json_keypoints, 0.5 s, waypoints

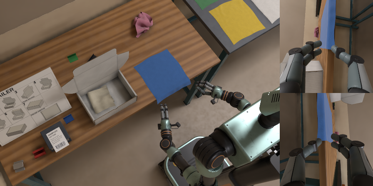R 424 -120 822, 83 52 -19, 22 0 97, 22, tips 0 -20 146, 12 19 146, -12 19 147. L 420 135 823, 85 -49 -19, -22 0 -98, 23, tips 0 21 145, 12 -19 146, -12 -19 146. Base. Camera 63 644 2476, 28 -25 -93, -54 -84 6
{"right": {"points": [324.3, -182.4, 845.2, 419.8, -120.4, 801.7, 429.2, -120.4, 842.8], "thumb": [0.0, -20.1, 145.7], "index": [11.5, 19.3, 146.2], "middle": [-11.5, 19.1, 146.6]}, "left": {"points": [318.2, 194.4, 845.5, 415.3, 135.1, 801.8, 424.7, 135.1, 843.3], "thumb": [0.0, 20.5, 145.3], "index": [11.5, -19.1, 146.2], "middle": [-11.5, -19.1, 146.4]}, "base": [0.0, 0.0, 0.000]}

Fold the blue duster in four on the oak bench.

{"right": {"points": [332.6, -178.3, 799.7, 433.5, -116.6, 770.4, 436.8, -116.6, 812.9], "thumb": [0.0, -20.2, 145.0], "index": [11.5, 19.7, 146.0], "middle": [-11.5, 19.5, 146.2]}, "left": {"points": [326.5, 191.0, 799.8, 429.5, 132.6, 771.1, 432.5, 132.5, 813.4], "thumb": [0.0, 20.2, 145.0], "index": [11.5, -20.0, 146.1], "middle": [-11.5, -19.2, 146.6]}, "base": [0.0, 0.2, 0.000]}
